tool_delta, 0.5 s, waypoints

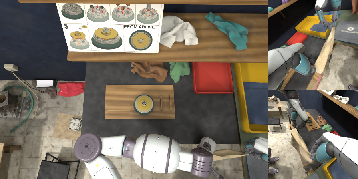R 561 951 -61, 0 96 -27, -62 21 76, 0, tips 25 55 153, 30 75 154, 6 62 154. L 338 1007 -60, 0 97 -26, -58 -21 -79, 0, tips 18 -49 153, 31 -63 155, 6 -59 153. Base. Camera 1209, 0 97 26, 100 0 0

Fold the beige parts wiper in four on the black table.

R475533561495496500500t498514494i500493498m501495497 L477468560506497499500t505481493i498515494m500502499
